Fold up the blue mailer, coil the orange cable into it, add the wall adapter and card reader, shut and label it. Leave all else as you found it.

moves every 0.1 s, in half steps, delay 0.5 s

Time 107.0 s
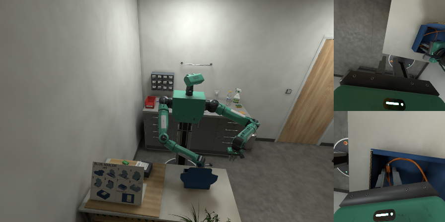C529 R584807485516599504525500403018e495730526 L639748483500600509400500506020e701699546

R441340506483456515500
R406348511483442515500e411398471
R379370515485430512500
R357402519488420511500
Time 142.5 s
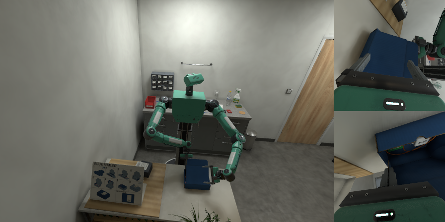C529 R547783486496568427599492488002e464709521 L575774464431552550502432574110e652724516

L498506506498500499500
hold
R499490509 L499502504
R500472529
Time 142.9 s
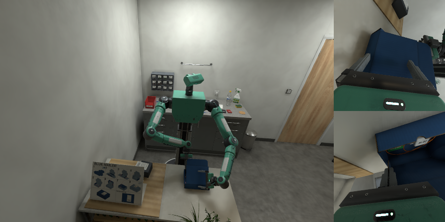C529 R547783486496568427599492488006e464709521 L570786465432551553505431572110e646728516

R500452550503500499500
R500436572505498503500e496472492
R501428580507494507500e501464488
R508422580509492508500e510460485
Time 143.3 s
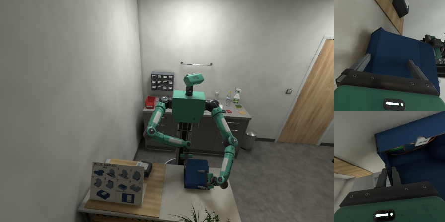C529 R547783486496568426599492488016e464709521 L570787466432550553505431572110e646728516

R523424559509492508500e537438474
R548432515507494507500e557430469
R573442474504498505496e567448473
R585456456e571470480
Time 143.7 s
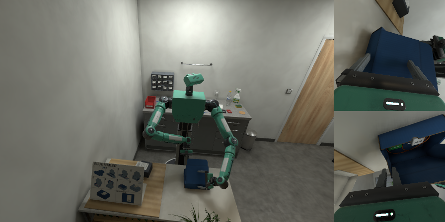C529 R547773497496569428599494489016e464705520 L570787466432551553505431572110e646728516

R584474458500500500497
R580494464
R564508476500500500497
R534508489
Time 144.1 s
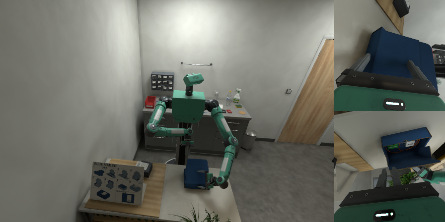C529 R554758505496573431600500494013e474693515 L570787466432551553505431573110e646728516

R508502498
hold
hold
hold
